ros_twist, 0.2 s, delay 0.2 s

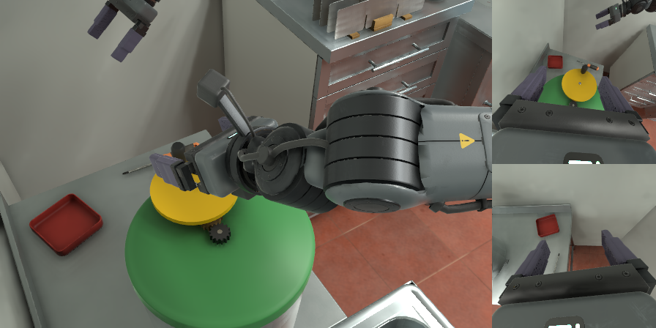R 281 -414 299, 80 -2 -61, 2 -100 5, 94. L 399 124 480, 2 -85 -52, -100 -2 -1, 94. Base. Camera 619 501 920, -42 -53 -74, -78 62 0

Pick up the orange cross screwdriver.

right_twist: {linear: {x: -0.096, y: 0.165, z: -0.104}, angular: {x: 0.02, y: -0.12, z: -0.36}}
right_gripper: {position: 0.094}
left_twist: {linear: {x: 0.000, y: 0.000, z: 0.000}, angular: {x: 0.00, y: 0.00, z: 0.00}}
left_gripper: {position: 0.094}
cmd_vel: {linear: {x: 0.000, y: 0.000}, angular: {z: 0.00}}
